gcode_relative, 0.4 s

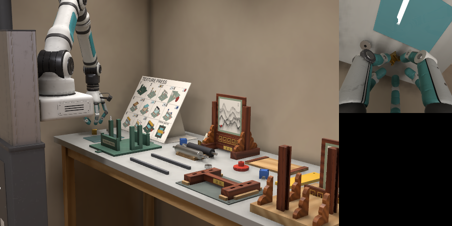R 388 385 67, 0 0 -100, -89 46 0, 42, tips 0 -29 147, 27 -9 147, 17 23 147, -17 23 147, -28 -9 147. Base. Camera -562 -1677 494, 55 82 -17, 83 -56 0

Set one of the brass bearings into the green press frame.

G91 G1 X-0.3 Y0.4 Z-4.8
